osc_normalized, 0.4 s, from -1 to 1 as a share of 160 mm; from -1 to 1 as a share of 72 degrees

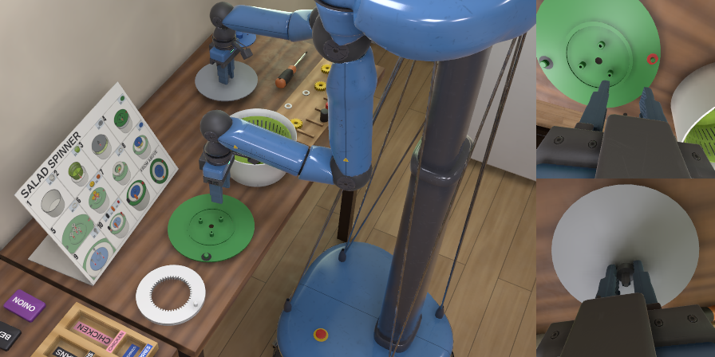R 599 -172 40, 0 0 -100, -1 -100 0, 23. L 345 273 96, 0 0 -100, 21 -98 0, 44. Base. Camera -334 1264 1458, 32 -59 -74, -88 -48 0

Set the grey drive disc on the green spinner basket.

[-0.310, 0.311, 0.455, 0.007, -0.001, 0.094, 1.00, 0.000, 0.000, 0.000, 0.000, 0.000, 0.000, 0.07, 0.000, 0.000, 0.000]
